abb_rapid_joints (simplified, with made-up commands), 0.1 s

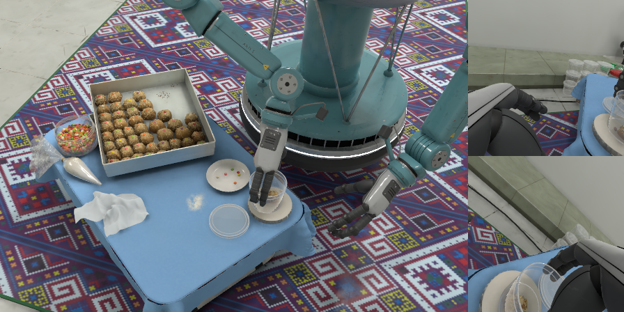R joints 46 15 -91 75 -19 -66 106, 431 -65 68, 0 0 -100, 99 -13 0, 74, tips 15 3 125, 21 93 126, 4 92 125. L joints 29 15 -52 39 4 28 73, 428 90 38, 3 -75 -66, -100 -4 0, 95, tips 15 8 124, 21 -102 125, 4 -102 126. Torso joints 24. Camera 1102 39 851, -67 -18 -72, -28 96 2
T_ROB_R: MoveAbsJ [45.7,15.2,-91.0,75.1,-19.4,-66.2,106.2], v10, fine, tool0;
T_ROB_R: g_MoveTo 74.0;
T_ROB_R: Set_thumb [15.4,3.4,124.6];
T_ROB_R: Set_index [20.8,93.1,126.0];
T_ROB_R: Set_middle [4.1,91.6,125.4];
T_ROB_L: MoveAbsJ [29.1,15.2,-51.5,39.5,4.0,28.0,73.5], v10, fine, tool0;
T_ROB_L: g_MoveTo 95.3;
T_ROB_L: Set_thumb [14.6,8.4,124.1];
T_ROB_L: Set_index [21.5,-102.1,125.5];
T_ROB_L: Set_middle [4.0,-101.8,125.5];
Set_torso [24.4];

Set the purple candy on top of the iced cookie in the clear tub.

T_ROB_R: g_MoveTo 58.5;
T_ROB_R: Set_thumb [15.2,9.4,125.3];
T_ROB_R: Set_index [20.8,90.1,125.9];
T_ROB_R: Set_middle [4.1,88.4,125.4];
T_ROB_L: g_MoveTo 95.2;
T_ROB_L: Set_thumb [14.6,8.4,124.6];
T_ROB_L: Set_index [21.5,-102.2,125.7];
T_ROB_L: Set_middle [4.0,-101.2,125.4];
